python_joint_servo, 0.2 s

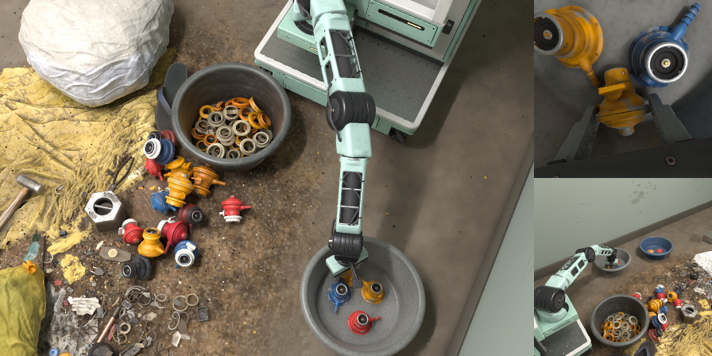R joints -40 87 -19 41 32 53 143, 780 286 42, -2 13 -99, 84 -54 -9, 59. Torso joints 22. Camera 1335 284 1734, -38 -18 -91, -47 88 2
arm.servo_j([-0.696, 1.511, -0.324, 0.710, 0.559, 0.930, 2.488])
arm.gripper.move(0.059)
torso.move(0.022)

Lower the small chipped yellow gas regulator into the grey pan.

arm.servo_j([-0.695, 1.511, -0.324, 0.708, 0.559, 0.933, 2.489])
arm.gripper.move(0.071)
